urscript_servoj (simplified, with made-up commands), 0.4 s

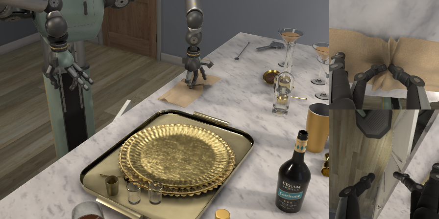R joints 123 32 -113 126 -71 19 127, 418 -132 172, 0 -1 -100, 58 82 -1, 42, tips 0 -31 145, 23 103 129, 0 29 147, -23 99 132. L joints -28 105 3 117 -61 -1 -116, 370 473 17, 1 1 -100, 54 -84 0, 0, tips 0 18 143, 23 -91 138, 0 0 141, -23 -92 138. Torso joints 808. Camera 1801 -417 861, -77 40 -50, 46 89 0
right: servoj([2.1382, 0.5606, -1.9662, 2.2038, -1.2376, 0.3377, 2.2171])
right: rq_move(170)
right: set_thumb([0.000, -0.031, 0.145])
right: set_index([0.023, 0.103, 0.129])
right: set_middle([0.000, 0.029, 0.147])
right: set_ring([-0.023, 0.099, 0.132])
left: servoj([-0.4952, 1.8264, 0.0478, 2.0455, -1.0575, -0.0103, -2.0295])
left: rq_move(255)
left: set_thumb([0.000, 0.018, 0.143])
left: set_index([0.023, -0.091, 0.138])
left: set_middle([0.000, 0.000, 0.141])
left: set_ring([-0.023, -0.092, 0.138])
set_torso([0.808])

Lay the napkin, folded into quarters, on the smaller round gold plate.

right: set_ring([-0.023, 0.103, 0.128])
left: servoj([-0.4363, 1.8237, 0.0220, 2.0584, -1.0901, 0.0023, -2.0248])
left: set_thumb([0.000, 0.001, 0.136])
left: set_index([0.023, -0.080, 0.145])
left: set_middle([0.000, 0.020, 0.130])
left: set_ring([-0.023, -0.085, 0.142])
